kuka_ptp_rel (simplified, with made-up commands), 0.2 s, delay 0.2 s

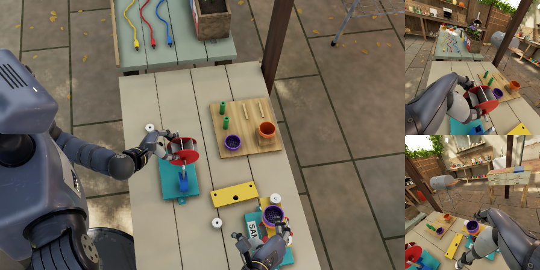R joints 17 80 -28 116 -83 27 -140, 500 -262 303, 7 76 -64, 100 -9 0, 96, tips 15 -12 123, 21 106 124, 4 106 125, -13 107 122, -28 104 102. L joints -1 13 -52 124 -50 -99 130, 423 104 172, 72 -20 -66, -26 -97 0, 43, tips 15 -18 124, 24 -76 125, 6 -76 125, -10 -43 56, -22 -42 51. Torso joints 791. Base. Camera 189 -553 1403, 23 46 -86, 91 -41 2

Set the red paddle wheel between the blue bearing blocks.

R: PTP_REL {A1 -0.06, A2 0.09, A3 0.04, A4 0.01, A5 0.18, A6 -0.06, A7 -0.12}
L: PTP_REL {A1 -0.04, A2 0.20, A3 -0.26, A4 -0.26, A5 -0.03, A6 0.05, A7 0.52}
L: GRIP(27.8)
